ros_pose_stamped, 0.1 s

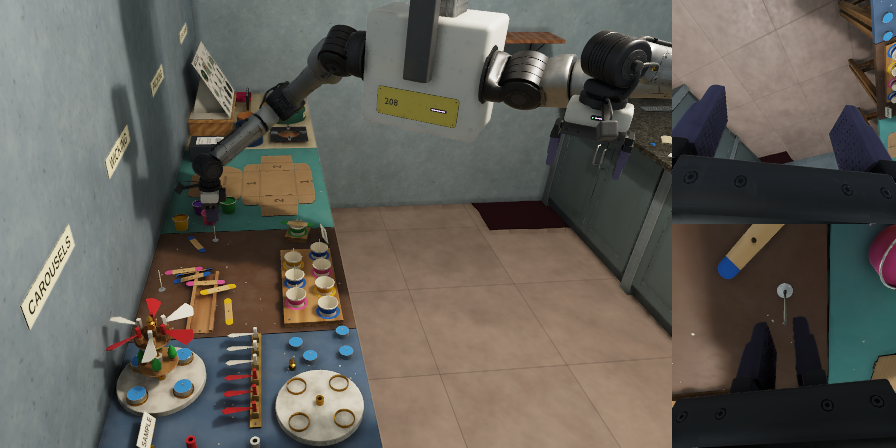R 156 -628 98, 0 1 -100, -82 -57 0, 19. L 369 402 627, 0 0 -100, 0 -100 0, 94. Base. Camera 1298 408 1000, -76 -39 -53, -47 88 3
right_pose: {position: {x: 0.1563, y: -0.6277, z: 0.0980}, orientation: {x: -0.887, y: 0.462, z: 0.002, w: 0.002}}
right_gripper: {position: 0.0193}
left_pose: {position: {x: 0.3685, y: 0.4017, z: 0.6266}, orientation: {x: 1.000, y: 0.000, z: 0.000, w: 0.000}}
left_gripper: {position: 0.0940}
base: {forward: 0.0000, left: 0.0000, turn_left: 0.000}

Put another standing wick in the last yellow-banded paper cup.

right_pose: {position: {x: 0.1564, y: -0.6290, z: 0.0940}, orientation: {x: -0.887, y: 0.462, z: 0.000, w: 0.001}}
left_pose: {position: {x: 0.3685, y: 0.4019, z: 0.6267}, orientation: {x: 1.000, y: 0.000, z: 0.000, w: 0.000}}
base: {forward: -0.0001, left: -0.0001, turn_left: 0.000}
